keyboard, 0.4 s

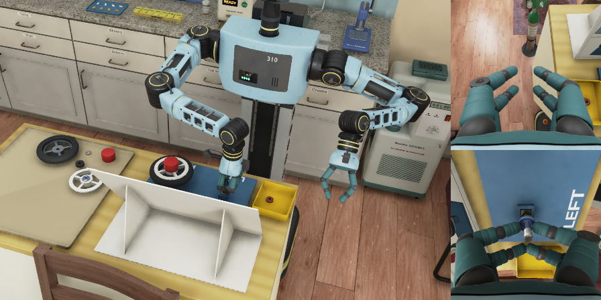R 58 1052 1069, 0 100 0, 31 0 95, 14, tips 19 -14 110, 19 16 110, -19 7 109, -19 -6 109. L 359 971 961, -21 76 -61, -95 0 32, 24, tips 19 20 130, 19 -21 131, -19 -20 131, -19 20 131. Base. Camera 1112, 3 64 76, 100 -4 0

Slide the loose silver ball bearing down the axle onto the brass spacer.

R> d1 f10 w1 x2 thumb 0 -1 0 index 0 -1 -1
